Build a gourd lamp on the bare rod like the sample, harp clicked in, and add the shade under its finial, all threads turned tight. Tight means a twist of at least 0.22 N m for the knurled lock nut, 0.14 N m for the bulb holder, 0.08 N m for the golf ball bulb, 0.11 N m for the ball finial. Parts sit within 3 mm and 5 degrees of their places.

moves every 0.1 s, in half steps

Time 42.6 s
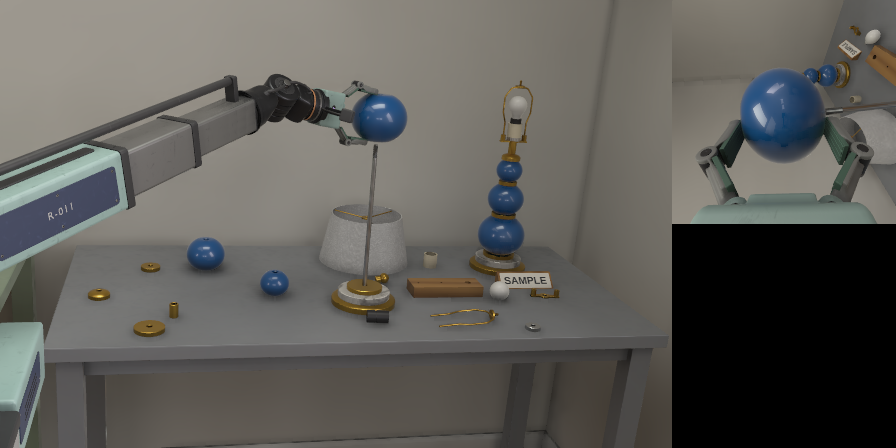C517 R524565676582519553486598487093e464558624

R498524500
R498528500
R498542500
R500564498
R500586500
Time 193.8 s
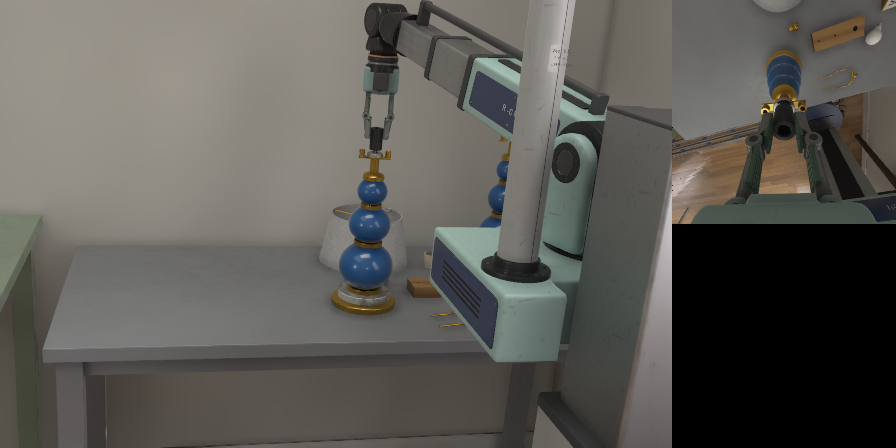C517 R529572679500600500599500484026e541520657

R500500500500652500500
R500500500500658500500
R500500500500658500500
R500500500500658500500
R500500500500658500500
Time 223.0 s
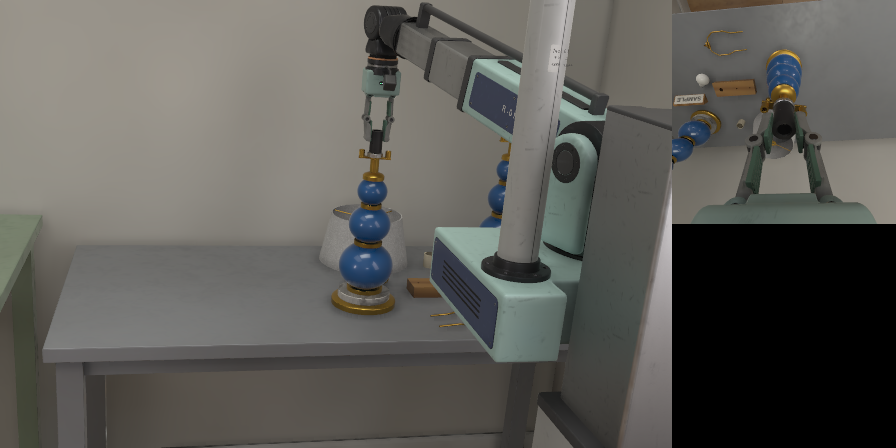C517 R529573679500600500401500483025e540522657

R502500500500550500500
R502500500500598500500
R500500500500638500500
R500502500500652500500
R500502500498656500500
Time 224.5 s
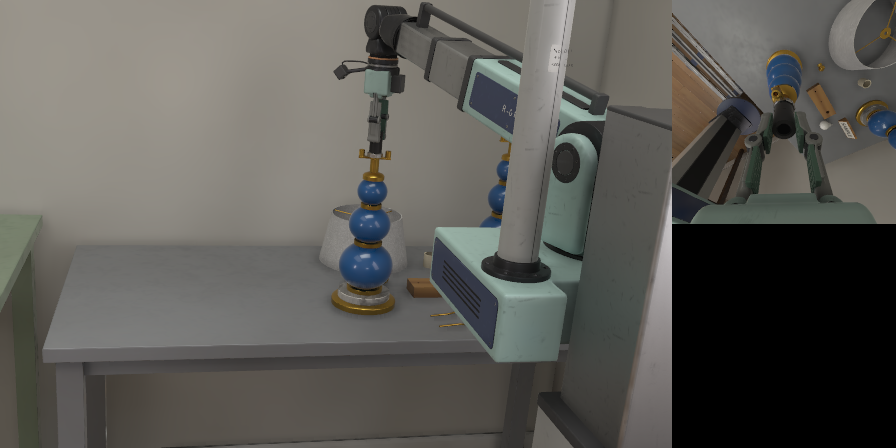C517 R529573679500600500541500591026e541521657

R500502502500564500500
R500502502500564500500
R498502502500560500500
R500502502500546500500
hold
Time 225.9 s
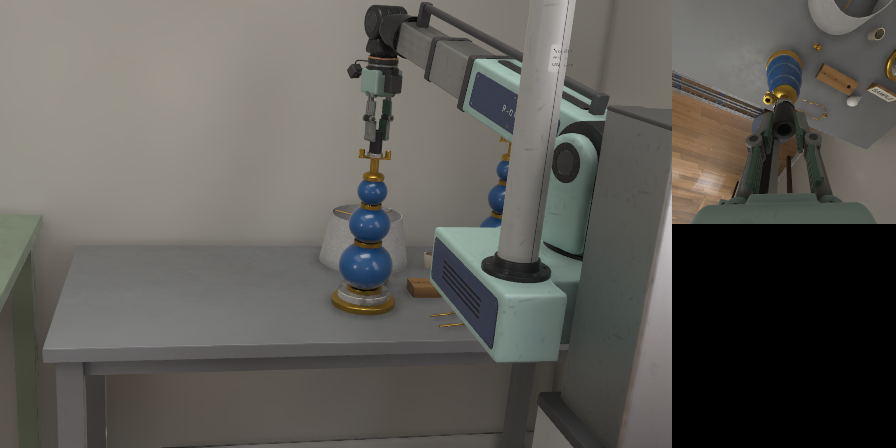C517 R529573679500600500578501563025e541521657

hold
R502502502500502500500
hold
hold
R500502502500502500510
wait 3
R500500500500492500500
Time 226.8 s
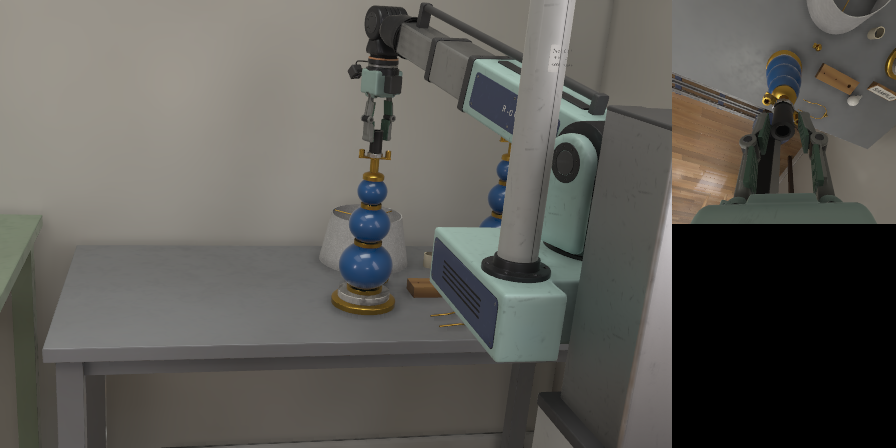C517 R529573679500600500578501562036e541522658

R500500498500450500500
R500500500500404500500
R500500500500368500500
R500500500502352500500
R500500500502346500500
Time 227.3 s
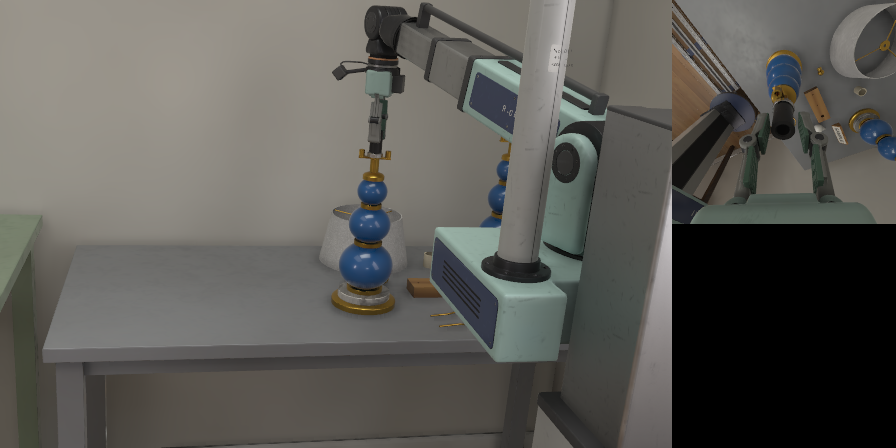C517 R529573679500600500517500599035e541522658

R500500500500344500500
R500500500500344500500
R500500500500344500500
R500500500500342500500
R500500500500342500500
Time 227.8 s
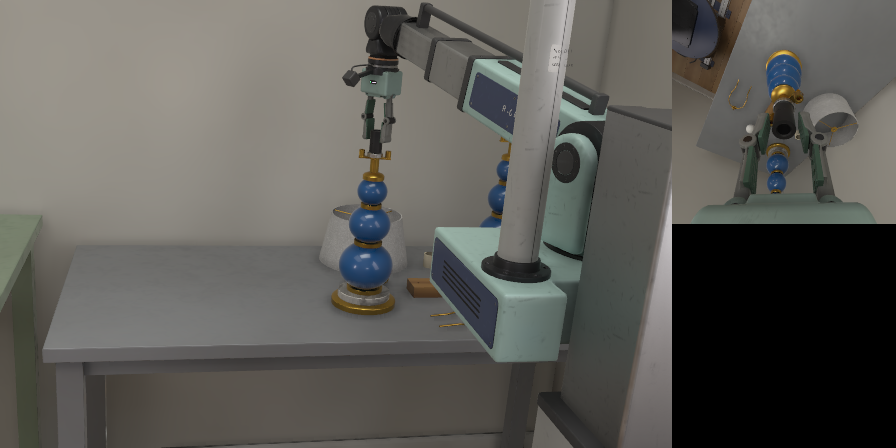C517 R529573679500600500420500560035e541522657

R500500500500344500500
R500500500500352500500
R500500500500392500500
R500500500500438500464
hold
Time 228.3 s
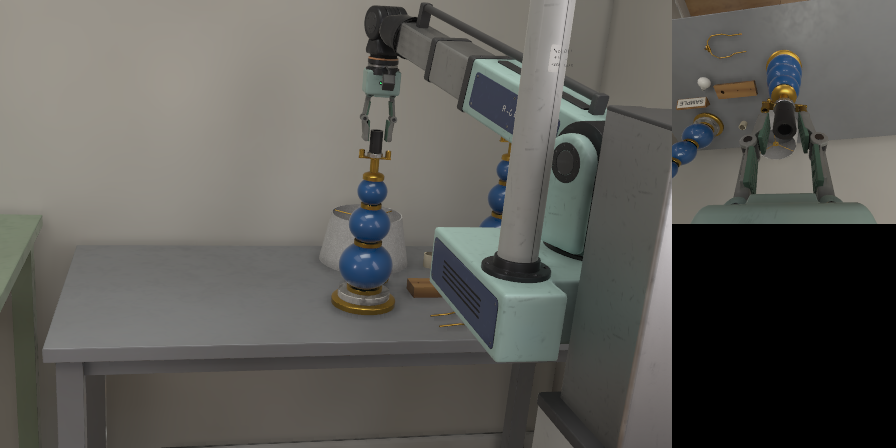C517 R529573679500600500401500485031e541522657

hold
hold
hold
hold
R502500500500548500500
R502500500500596500500
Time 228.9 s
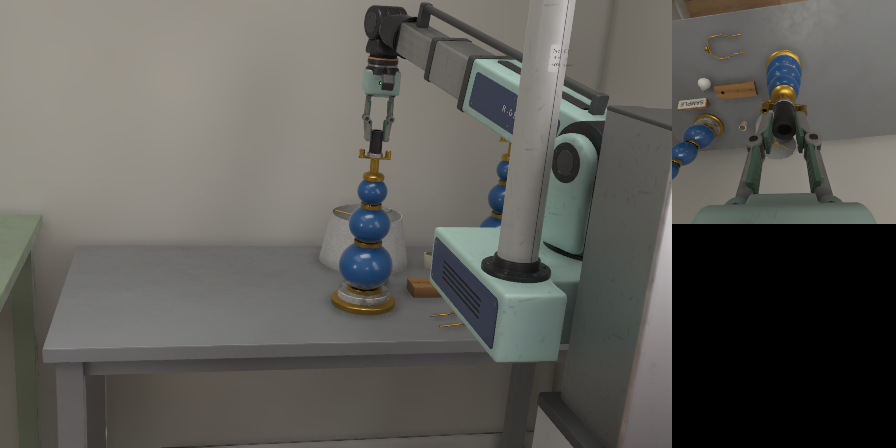C517 R529573679500600500400500494026e541522657

R500500500500638500500
R500500502500654500500
R502502500500658500500
R500502500500658500500
R500502500500658500500
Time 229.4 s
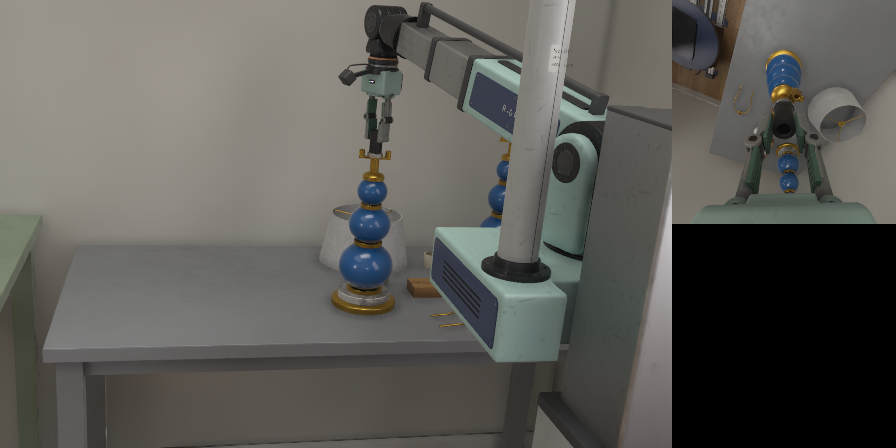C517 R529573679500600500445500584026e541521657

R500502500500652500500
R500502500500628500500
R500500500500600500500
R500502500500580500500
R500502502500570500500
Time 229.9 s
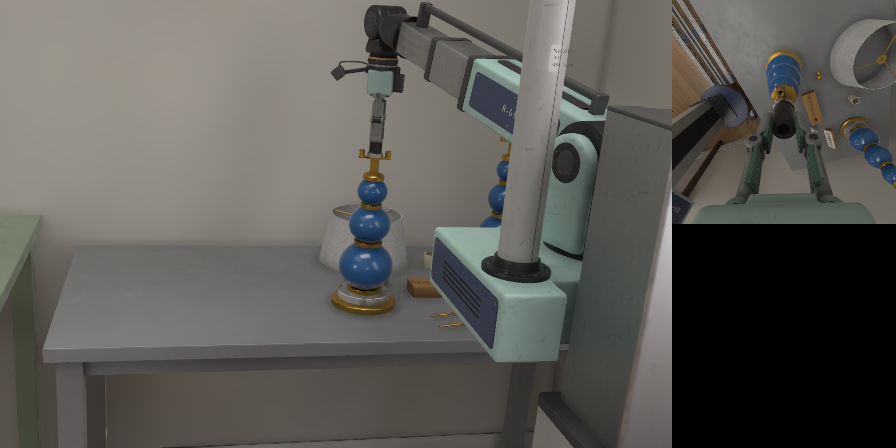C517 R529573679500600500520500598026e540521657

R500502500500566500500
R498502502500566500500
R500502502500564500500
R500502502500564500500
R502502500500564500500
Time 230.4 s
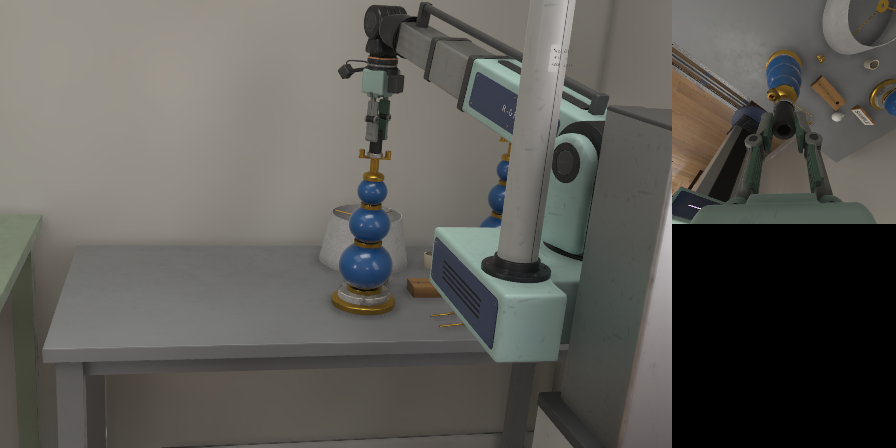C517 R529573679500600500560500580026e540521657

R502502500500560500500
R500502502500546500500
R500502502
hold
hold
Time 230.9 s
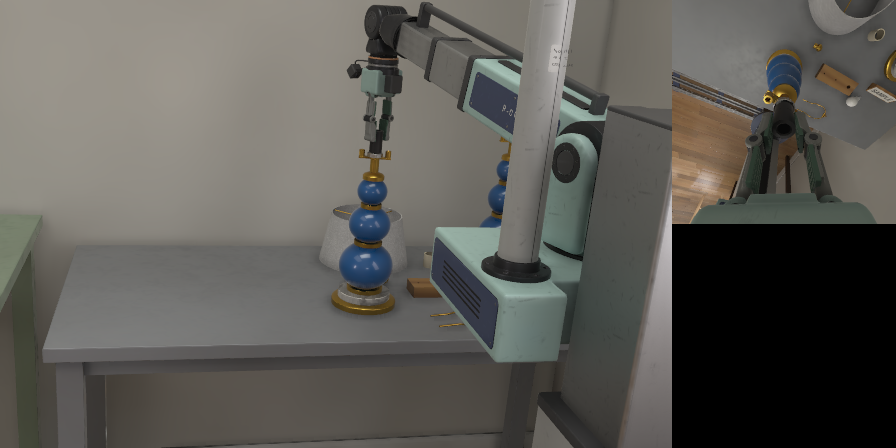C517 R529573679500600500577500564025e541521657

hold
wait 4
R500502502500502500510
hold
hold
hold
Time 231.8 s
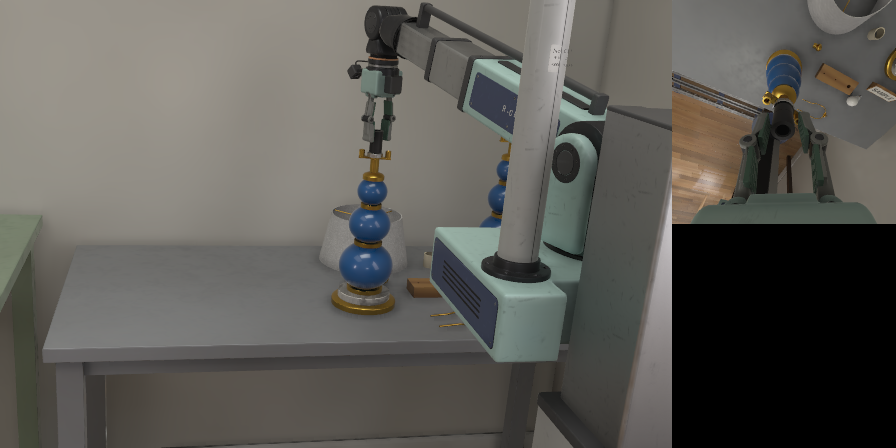C517 R529573679500600499578500563036e541522658

R500490500
R500474500
R502454504504500502500
R506440508508500504500
R521444532514500506505
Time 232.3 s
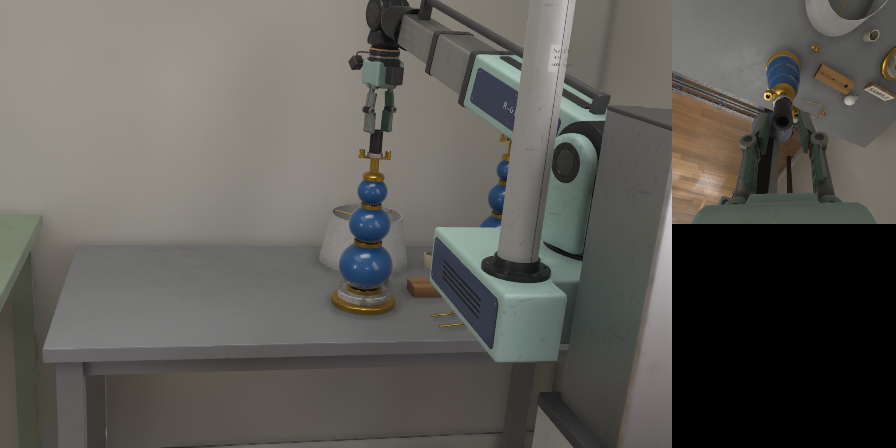C517 R530567679499600501578500563036e541517657

R544464567520502508500
R564502601520506508511
R573540622516508506500
R573574626510508502504
R569598622504508500500
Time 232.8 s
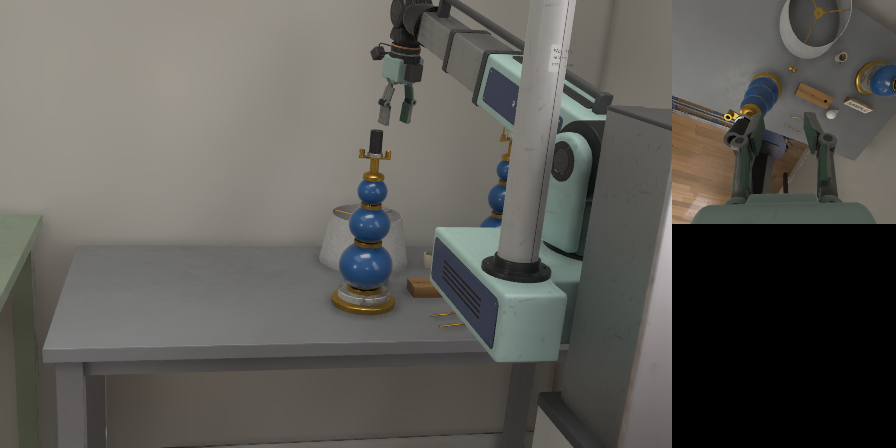C517 R541568698494599512580497560051e553518669

R565612616500508498500
R563620609498508498500
R562626603496506498500
R560630599496506498500
R560634595494506496500
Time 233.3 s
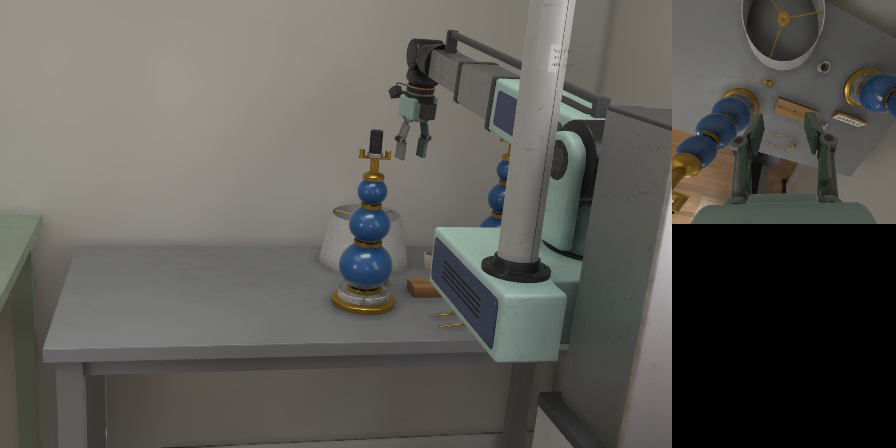C517 R553593721496599511583498556051e562538691

R560636591494506496500
R558640585494504496500
R560642581494504498500
R558646577494504498500
R556648571494504498500
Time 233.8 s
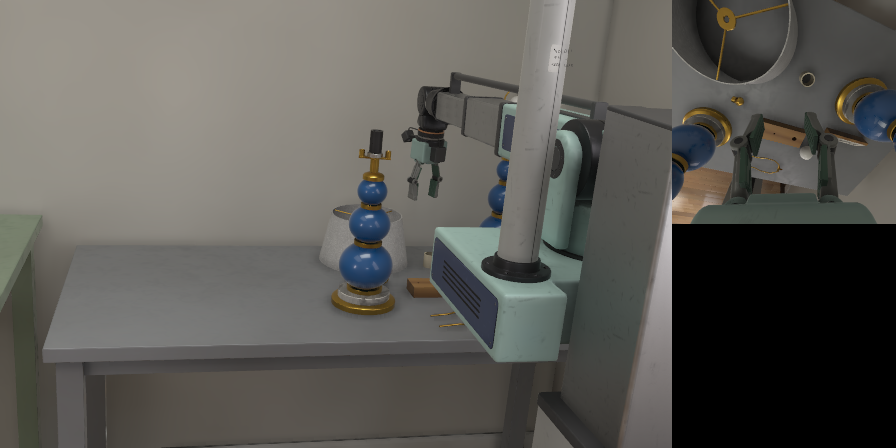C517 R565621739498600506585498553051e571563711

R553648563492504498500
R547646553492502498500
R537630541492502498500
R523606527
R512572512
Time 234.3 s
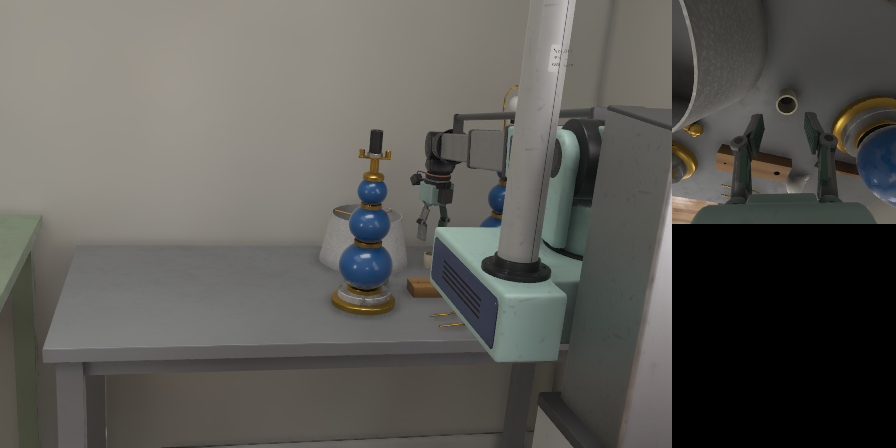C517 R574649749500600501586500552051e577588725

R506540504498500500500
hold
hold
hold
hold
R500520500
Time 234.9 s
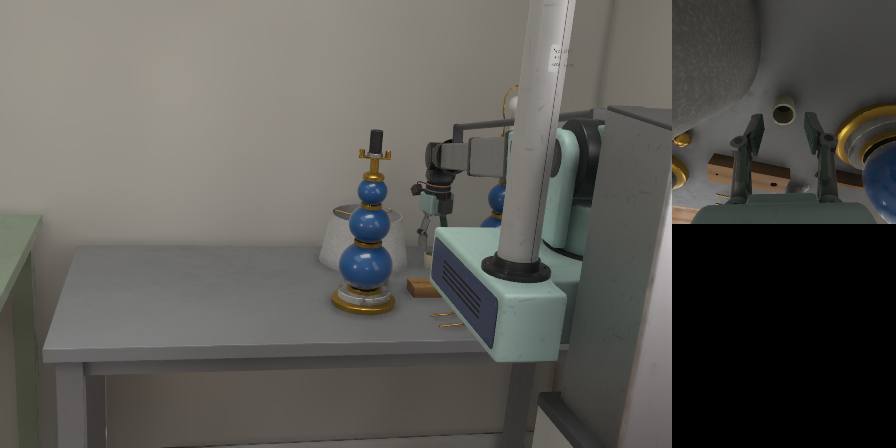C517 R575654750500600500586500552051e578592726

R500540498
R500552498
R500546498
R500530500
hold
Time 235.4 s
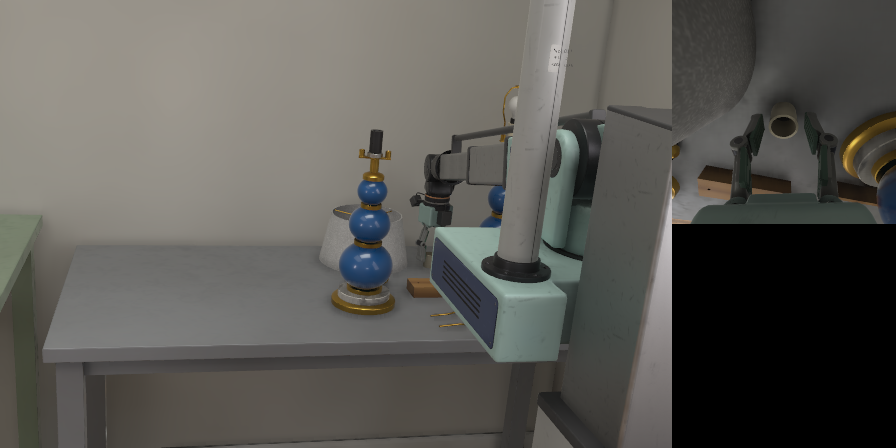C517 R575662749500600500586500552051e578599726

hold
hold
R500500500500500500460
R500500500500500500460
R500500500500500500460
hold
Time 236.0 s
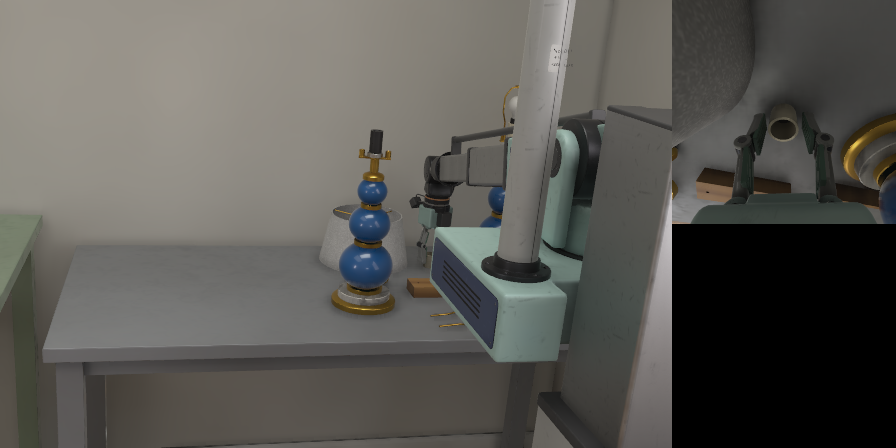C517 R575663750500600500586500552035e578600726

R500500500500500500464
hold
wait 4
R500484500
R500464498
R496438494500498498500
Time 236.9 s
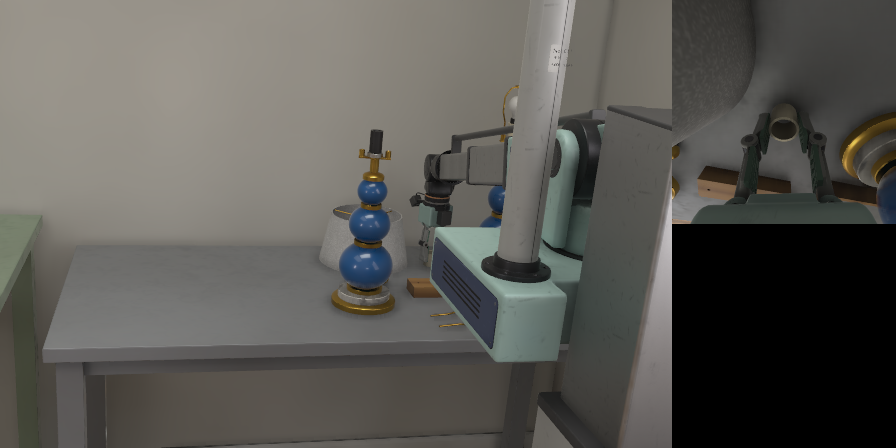C517 R575661750500600500586500552033e578598726

R490418486
R479392471498496498500
R467372457500494498500
R459354447500492498500
R453348441502492498500
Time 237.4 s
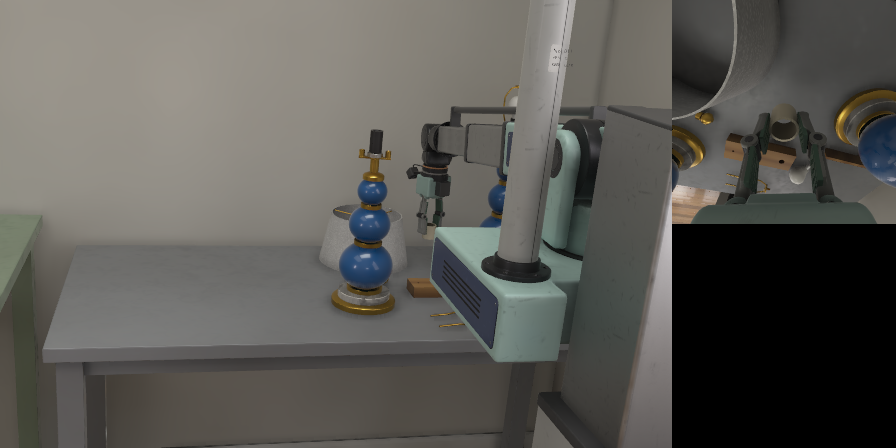C517 R570639744501600500584499554033e574578719

R453348439502492500500
R453348437504492500500
R453348435504490500500
R452348433504490500500
R452350429504490502500
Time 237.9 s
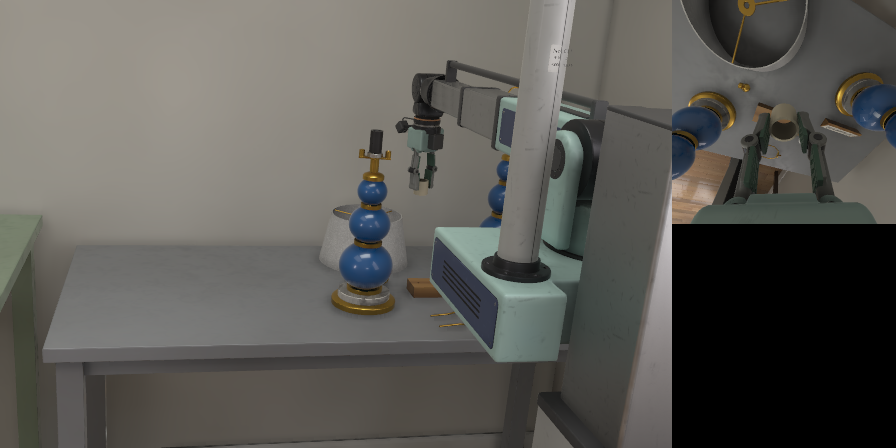C517 R561608731501600503580497559033e566551705

R450354425506492502500
R448358419506490502500
R444362413504490502500
R440370407504488502500
R434378398502486502500
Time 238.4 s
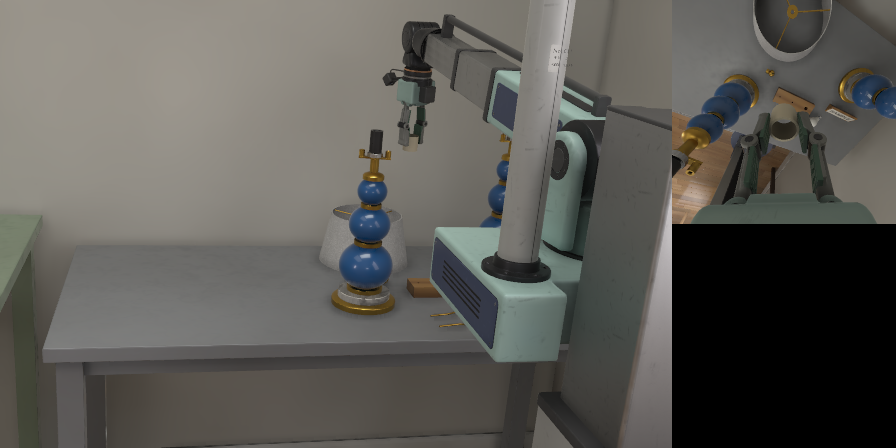C517 R550578714500600507576496565033e557526687

R431394386500484500500
R425410378498482500500
R423436374494480500500
R425460376492480500500
R436486395488484498500
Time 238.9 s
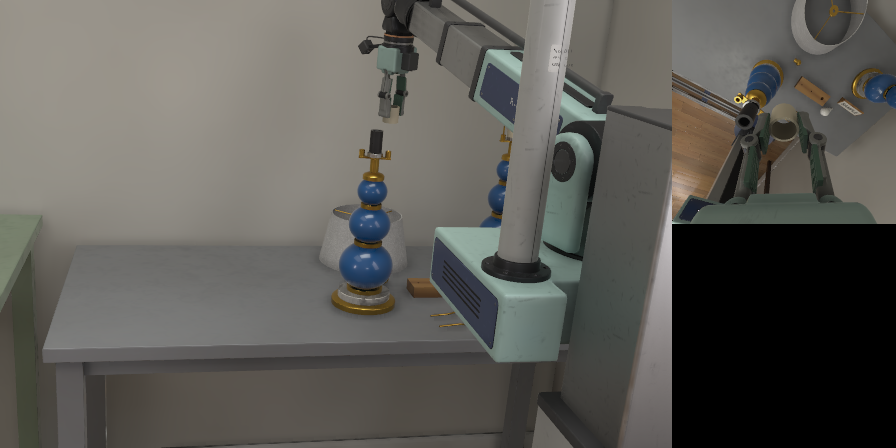C517 R535561690499600505567497574033e546511665

R452502421488488498500
R471508453490492498500
R486506480494496500500
hold
R500502498
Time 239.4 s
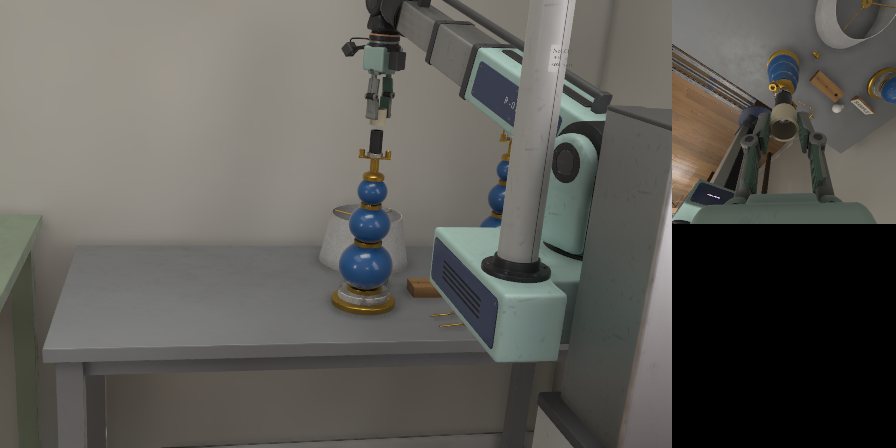C517 R529561679500600500563500578033e540511658

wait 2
R500500500
hold
R500506500
R500514500
R500520500
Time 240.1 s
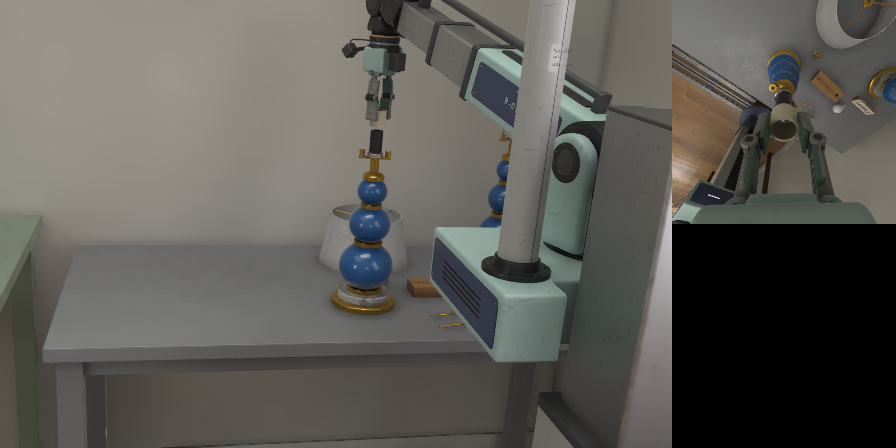C517 R529563679500600500563500578033e540512658

R500522500
hold
hold
R500504500
hold
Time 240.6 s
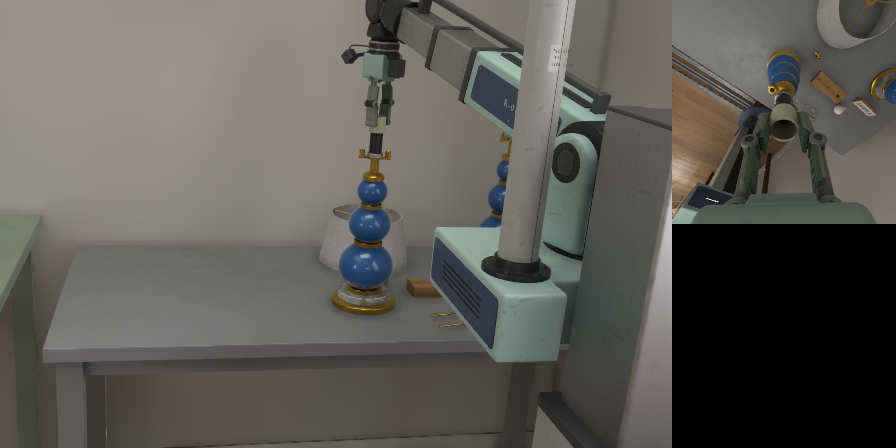C517 R529565679500600500563500578033e540515658

hold
hold
R500514500
R500528500
R500546500
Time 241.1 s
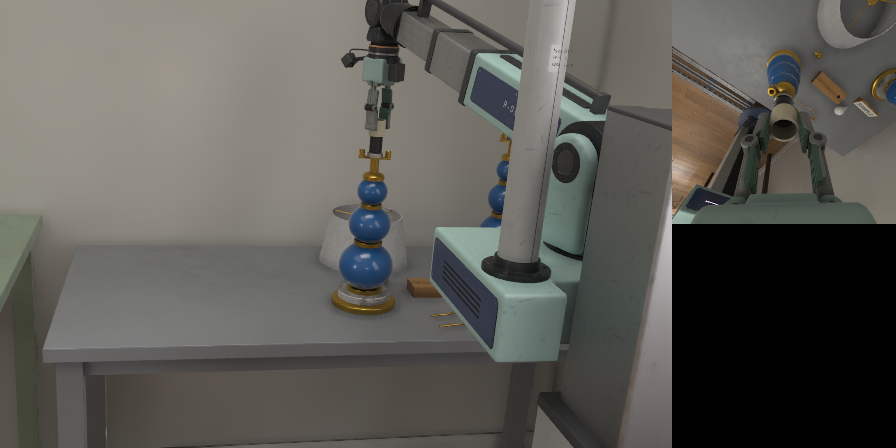C517 R529568679500600500563500578033e540516658

R500554500
R500550500
R500540500
hold
hold
